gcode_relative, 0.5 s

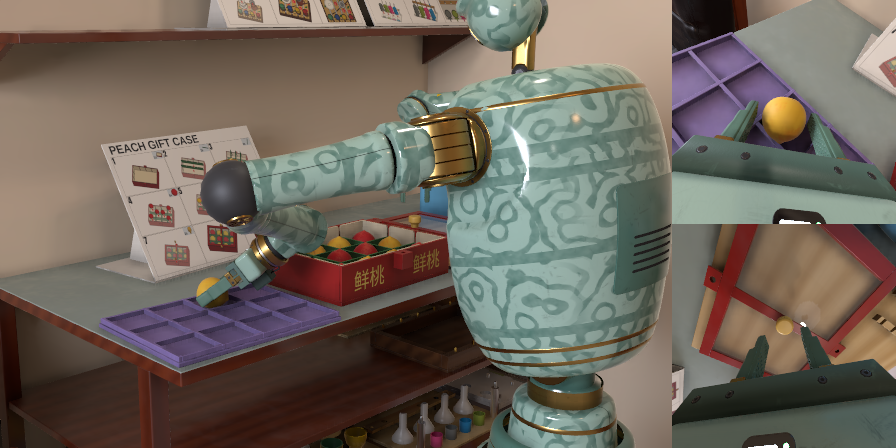R 626 -332 98, 0 0 -100, -71 -70 0, 46. L 507 364 37, 66 44 -61, 56 -83 1, 70. Base. Camera -762 1310 523, 69 -69 -22, -70 -71 0

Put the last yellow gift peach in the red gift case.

T2 G91 G1 X-0.2 Y0.3 Z-0.6 A0.0 B0.0 C0.0 S42.4
